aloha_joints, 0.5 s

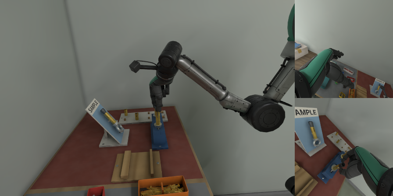R joints 26 0 6 108 -41 -112 52, 469 -359 150, 1 -1 -100, 18 -98 1, 11, tips 14 28 124, 19 64 126, 6 44 70, -10 42 62, -21 41 55. L joints 100 52 -38 131 71 -102 117, 393 118 569, 49 -63 -60, -82 -56 -8, 96, tips 15 12 123, 21 -106 124, 4 -106 125, -13 -107 122, -28 -104 102. Torso joints 308. Base. Camera 532 255 398, -4 -94 -33, -100 7 -7
[1.737, 0.916, -0.656, 2.284, 1.234, -1.778, 2.041, 1.00, 0.015, 0.012, 0.123, 0.021, -0.106, 0.124, 0.004, -0.106, 0.125, -0.013, -0.107, 0.122, -0.028, -0.104, 0.102, 0.458, 0.006, 0.100, 1.888, -0.720, -1.955, 0.906, 0.11, 0.014, 0.028, 0.124, 0.019, 0.064, 0.126, 0.006, 0.044, 0.070, -0.010, 0.042, 0.062, -0.021, 0.041, 0.055, 0.308, 0.000, 0.000, 0.000]

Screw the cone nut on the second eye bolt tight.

[1.737, 0.916, -0.656, 2.284, 1.234, -1.778, 2.041, 1.00, 0.015, 0.012, 0.123, 0.021, -0.106, 0.124, 0.004, -0.106, 0.125, -0.013, -0.107, 0.122, -0.028, -0.104, 0.102, 0.458, 0.006, 0.100, 1.888, -0.720, -1.954, 0.907, 0.00, 0.010, 0.044, 0.123, 0.024, 0.049, 0.124, 0.006, 0.044, 0.070, -0.010, 0.042, 0.062, -0.021, 0.041, 0.055, 0.308, 0.000, 0.000, 0.000]
